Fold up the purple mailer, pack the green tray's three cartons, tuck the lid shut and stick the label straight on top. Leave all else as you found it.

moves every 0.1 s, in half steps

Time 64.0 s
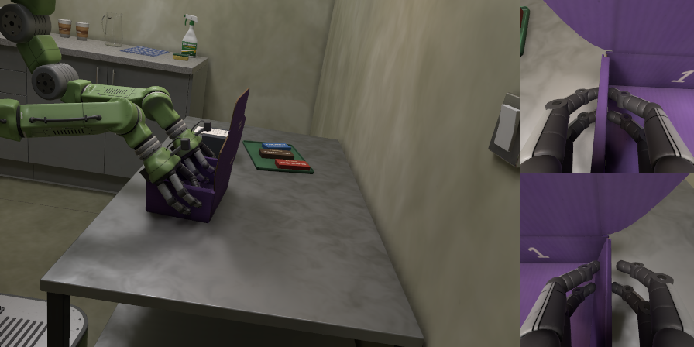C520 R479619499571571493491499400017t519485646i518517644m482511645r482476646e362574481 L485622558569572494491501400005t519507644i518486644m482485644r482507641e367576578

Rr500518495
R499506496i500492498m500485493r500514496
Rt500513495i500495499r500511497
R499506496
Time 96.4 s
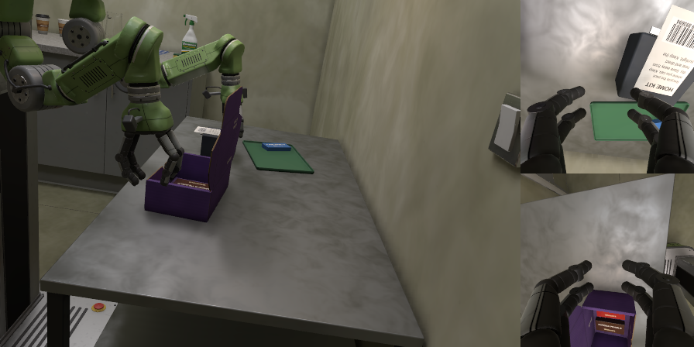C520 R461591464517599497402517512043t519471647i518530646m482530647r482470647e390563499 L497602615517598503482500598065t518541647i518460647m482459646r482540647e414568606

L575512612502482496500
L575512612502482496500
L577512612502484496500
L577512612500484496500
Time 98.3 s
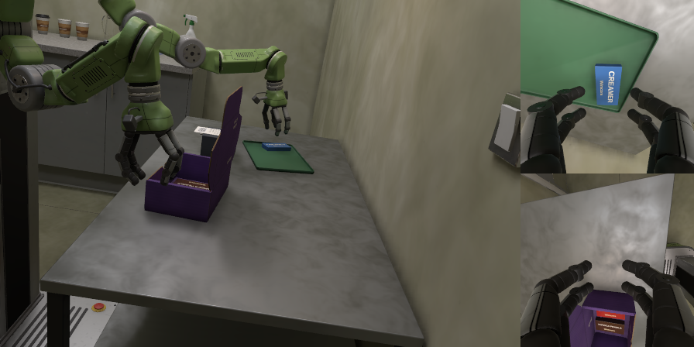C520 R461591464517599497402517512043t519471647i518530646m482530647r482470647e390563499 L533608667520598509457500590065t518541647i518460647m482459646r482540647e450547630

hold
hold
L502512500
L504530500500502502500
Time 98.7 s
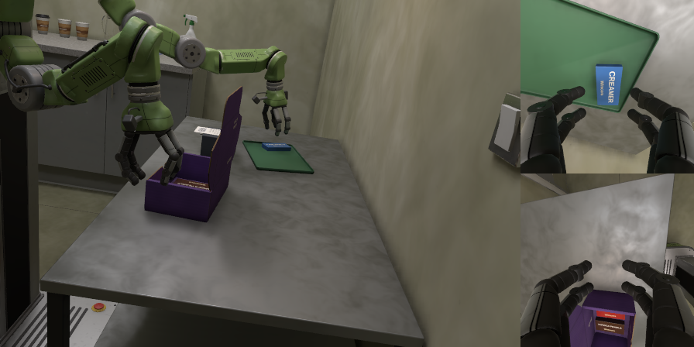C520 R461591464517599497402517512043t519471647i518530646m482530647r482470647e390563499 L533609667519598509457500590065t518541647i518460647m482459646r482540647e450547630

L506546501500502504500
L506552501500502504500
L502552498
L500546498
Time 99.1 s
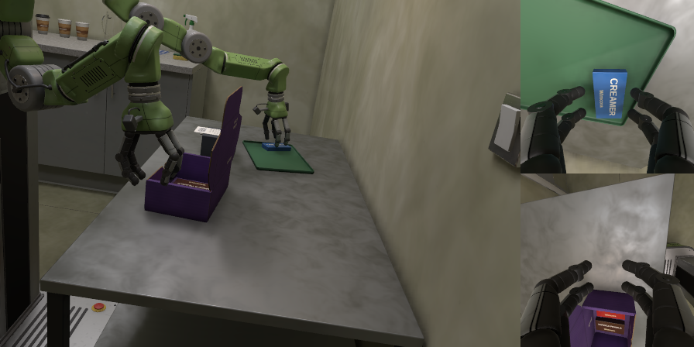C520 R461591464517599497402517512043t519471647i518530646m482530647r482470647e390563499 L535620667517598508458500591065t518541647i518460647m482459646r482540647e454542632

L498528498
hold
hold
hold
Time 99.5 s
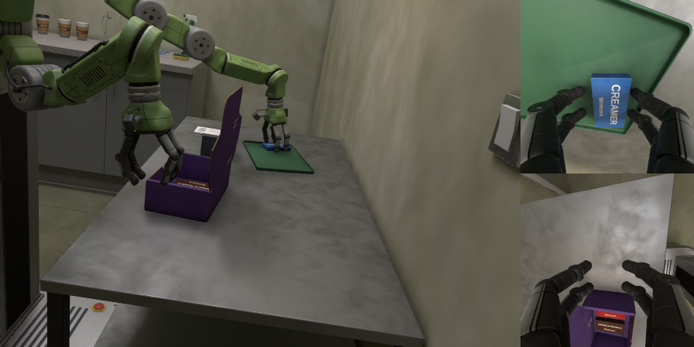C520 R461591464517599497402517512043t519471647i518530646m482530647r482470647e390563499 L535624667517598508458500591065t518541647i518460647m482459646r482540647e456540633

hold
Lt500497500i500503500m500503500r500497500
Lt500492500i500508500m500508500r500492500
Lt500488500i500512500m500512500r500488500
Lt500488500i500512500m500512500r500488500
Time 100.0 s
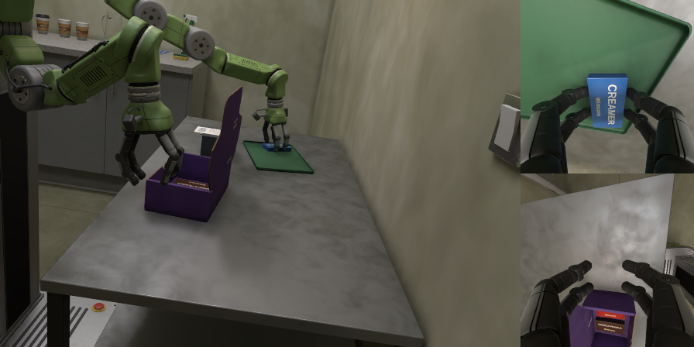C520 R461591464517599497402517512043t519471647i518530646m482530647r482470647e390563499 L535624667517598508458500591049t518532647i518467647m482467647r482533647e456540633

Lt500497499i500505499m500505499r500494499
Lt500495498i500511497m500509498r500491498
L496494500t500491497i500516495m500514496r500486496
L496476500i500515497
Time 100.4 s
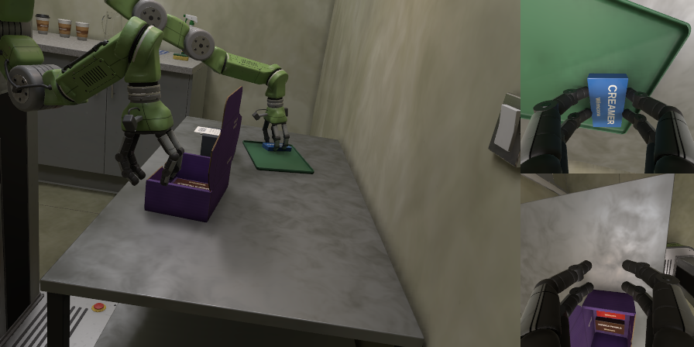C520 R461591464517599497402517512043t519471647i518530646m482530647r482470647e390563499 L535623667517598508458500591047t518531646i518469646m482469646r482532647e456540633

L496450498i500514497m500512497
L493414493
L486390484498502500500
L464406453498506500500
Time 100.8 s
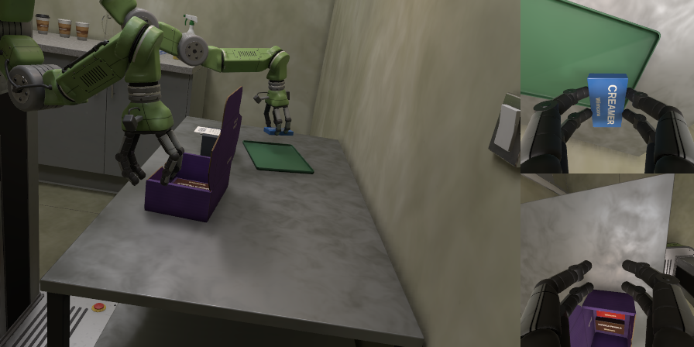C520 R461591464517599497402517512043t519471647i518530646m482530647r482470647e390563499 L533605665518598508459500591047t518531646i518469646m482469646r482531646e451545631

L439440420500512502500
L424474398500514502500
L423488394500514502500
L421498391500516502500
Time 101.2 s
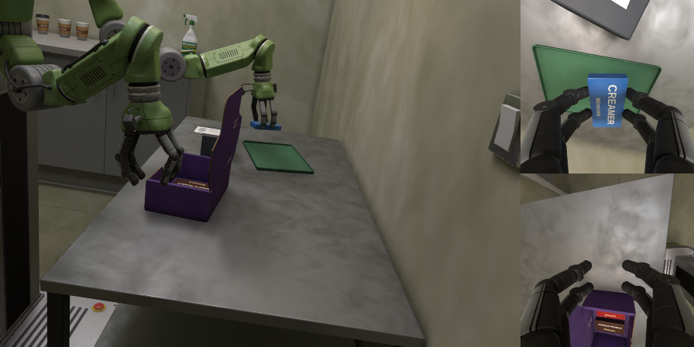C520 R461591464517599497402517512043t519471647i518530646m482530647r482470647e390563499 L518599645519598507468500595047t518531646i518469646m482469646r482531646e437558620

L421498391500516502500
L421500393498516504500
L421500393498516504500
L421500393500516502500
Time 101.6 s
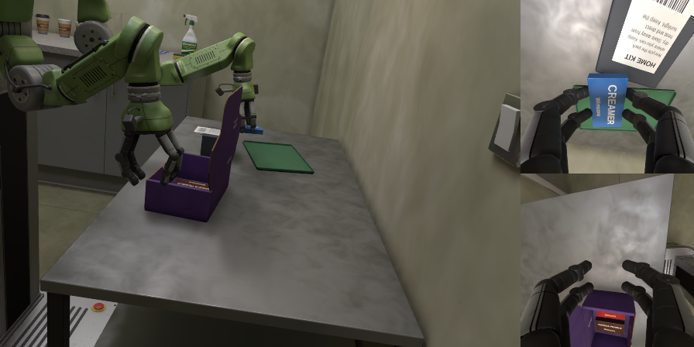C520 R461591464517599497402517512043t519471647i518530646m482530647r482470647e390563499 L502599622519598504479500598047t518531646i518469646m482469646r482531646e421566609

L421500393500516502500
L423498394498516504500
L423498392498516504500
L427500388500516502500
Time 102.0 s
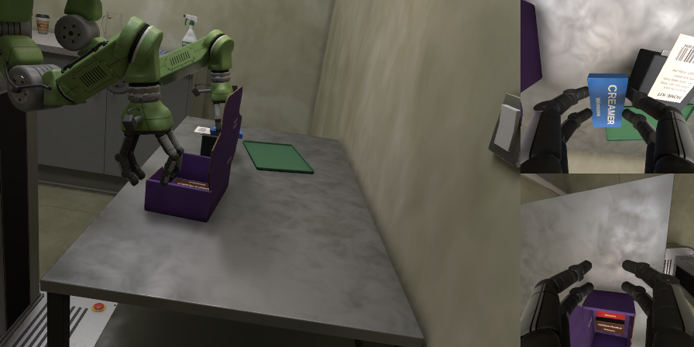C520 R461591464517599497402517512043t519471647i518530646m482530647r482470647e390563499 L486599600519598502490500599047t518531646i518469646m482469646r482531646e406569602

L436502385500516502500
L451500379498516502500
L463500374498516502500
L476502372498516502500
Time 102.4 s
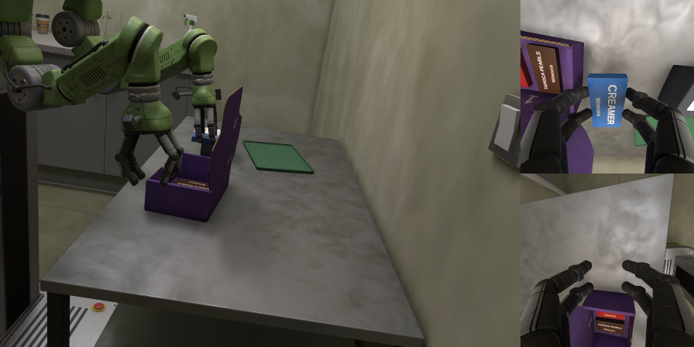C520 R461591464517599497402517512043t519471647i518530646m482530647r482470647e390563499 L476599574519598500501499600047t518531646i518469646m482469646r482531646e399571598

L482502369498516500500
L484500367498516500500e525494461
L484500373498514500500e528490457
L487500398498512500500
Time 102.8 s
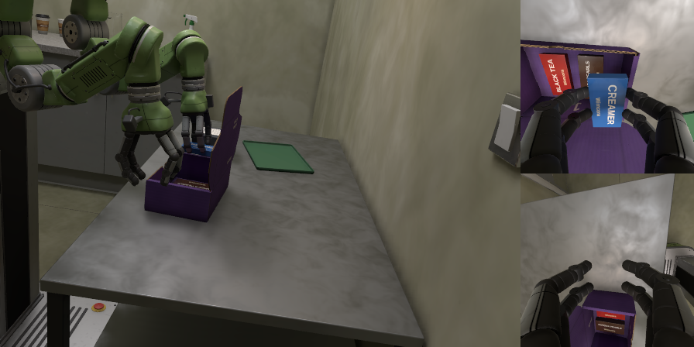C520 R461591464517599497402517512043t519471647i518530646m482530647r482470647e390563499 L473599548519598498511499599047t518531646i518469646m482469646r482531646e404569590

L489500426498510500500
L495498459
L498500486
L498500498
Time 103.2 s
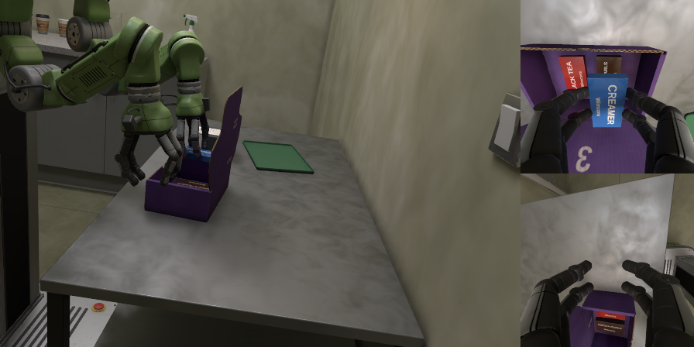C520 R461591464517599497402517512043t519471647i518530646m482530647r482470647e390563499 L473599540519598498514500599047t518531646i518469646m482469646r482531646e406569586

hold
hold
hold
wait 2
L500498504
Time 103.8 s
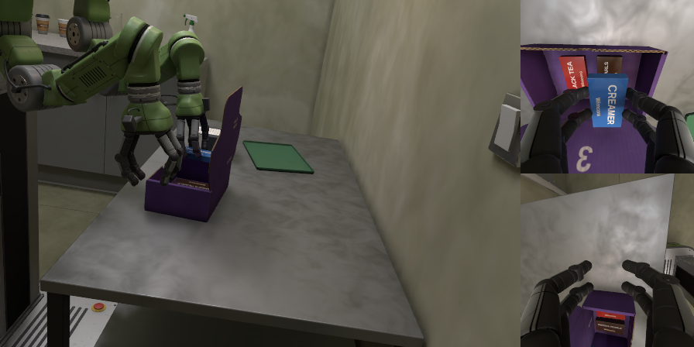C520 R461591464517599497402517512043t519471647i518530646m482530647r482470647e390563499 L473599540519598497514500599047t518531646i518469646m482469646r482531646e406569586

hold
hold
hold
L498516502
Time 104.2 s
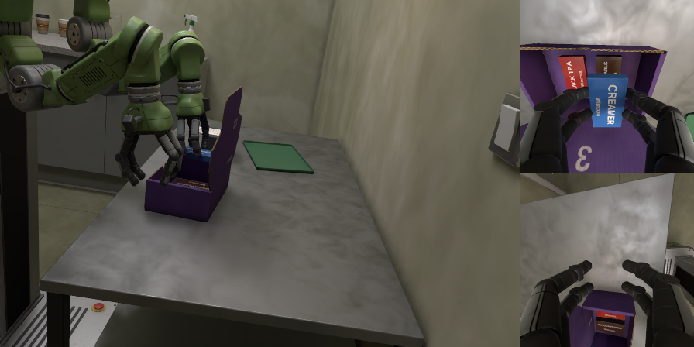C520 R461591464517599497402517512043t519471647i518530646m482530647r482470647e390563499 L473599540519598497514500599047t518531646i518469646m482469646r482531646e406569586

L500536502
L500554502
L500564502
L500568502
